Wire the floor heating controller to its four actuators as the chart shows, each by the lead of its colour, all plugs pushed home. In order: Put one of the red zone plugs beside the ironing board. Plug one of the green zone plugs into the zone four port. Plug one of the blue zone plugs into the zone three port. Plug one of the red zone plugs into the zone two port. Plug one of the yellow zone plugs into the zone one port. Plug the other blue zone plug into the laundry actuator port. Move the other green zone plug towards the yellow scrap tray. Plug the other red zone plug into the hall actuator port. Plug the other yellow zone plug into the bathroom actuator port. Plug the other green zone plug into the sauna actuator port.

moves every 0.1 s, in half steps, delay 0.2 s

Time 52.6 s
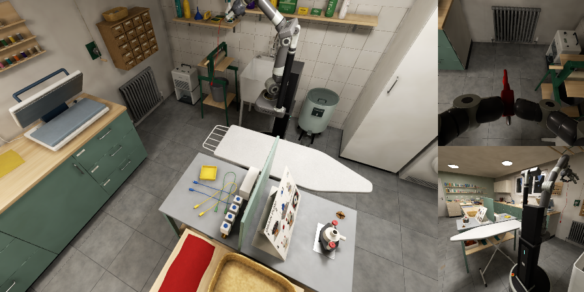C549 R505641701434567534546500589009t500481658i530596675m500513660r470596675e616665655

B506499501
B507499501
B507499501
B508499500
B509499500
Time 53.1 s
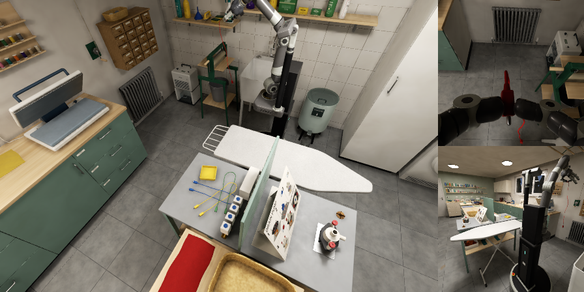C549 R502641702434567534546500589009t500481658i530597675m500513660r470597675e613665657

B509499501
B510499501
B510499501
B510499501
B510499501
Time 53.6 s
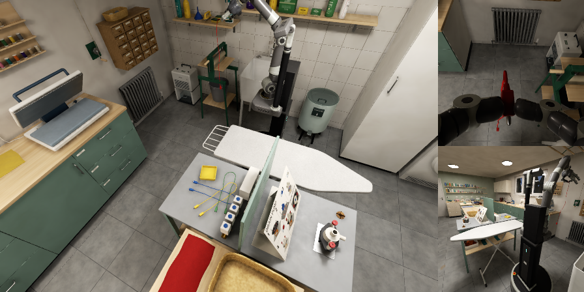C549 R498641705434567534546500589009t500481658i530597675m500513660r470597675e609665659

B511499501
B511499501
B510499502
B510499502
B510499501
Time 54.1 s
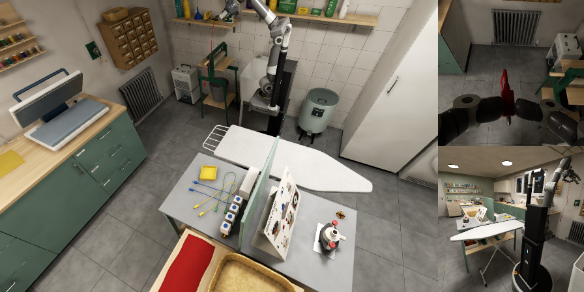C549 R493641708434567534546500589009t500481658i530597675m500513660r470597675e604665662

Rt500503500i500499500m500496499 B509499501
Rt500502501i500527482m500499502r500528482 B508499501
Rt500503502m500499503 B508499500
Rt500504501 B507499500
Rt500505501 B500500500
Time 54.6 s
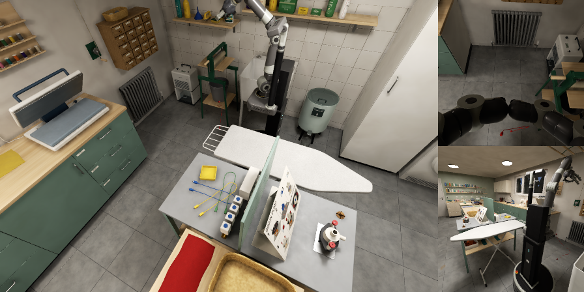C549 R488641710434567534546500589000t500485657i530602673m500507658r470603672e599665664

Rt500502500m500499500
Rt500502499i500499500m500496498r500499501
Rt500504497i500496504m500493496r500493506
Ri500493506m500491495
Ri500492506r500492506
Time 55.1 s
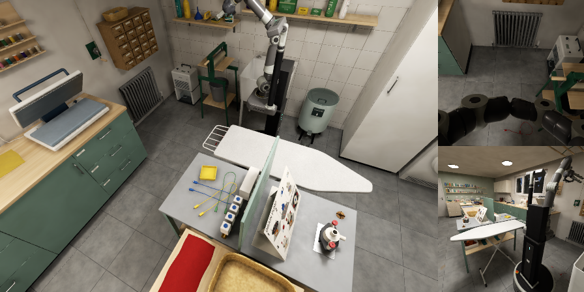C549 R488640709434567534546500589000t500488659i530624658m500508661r470624657e598665665

Rt500504497i500492506r500492506
Rt500503497i500492506m500493496r500492506
Ri500492505m500494496r500492505
Ri500492505r500492505
Rt500503498i500492505m500495496r500492505
